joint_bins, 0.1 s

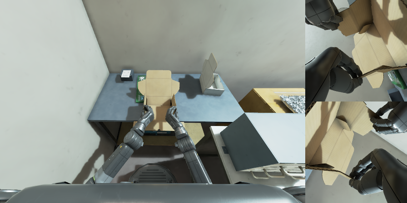R joints -16 5 -14 109 -29 1 -51, 448 -141 121, 93 -36 -5, 36 92 16, 0, tips 15 36 125, 21 50 125, 5 52 125, -12 51 122, -28 49 109. L joints -4 12 -36 110 -43 -25 -28, 451 50 121, 93 30 -21, -32 94 -10, 0, tips 14 -37 124, 21 -51 124, 4 -53 125, -12 -53 122, -28 -51 109. Torso joints 396. Base. Head 0 50. Camera 65 0 663, 64 0 -76, 0 -100 0

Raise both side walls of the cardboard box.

127 133 134 128 138 135 138 0 128 128 128 128 128 128 128 128 128 128 128 128 128 128 128 123 130 138 128 133 141 138 0 128 128 128 128 127 128 128 128 128 128 128 128 128 128 128 128 128 128 128 128 128
